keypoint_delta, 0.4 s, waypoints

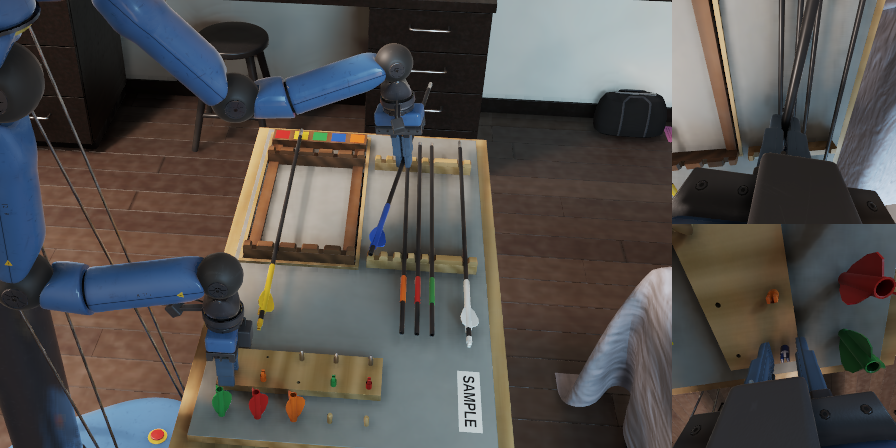R -173 1182 1112, 0 100 0, -8 0 -100, 28. L 158 1054 1601, 15 99 -4, 96 -15 -24, 8. Base. Camera 1229, 1 61 79, 100 -1 0

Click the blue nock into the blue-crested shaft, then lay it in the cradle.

R500500500498500472502500528 L500500500493501502508499498 B500500500
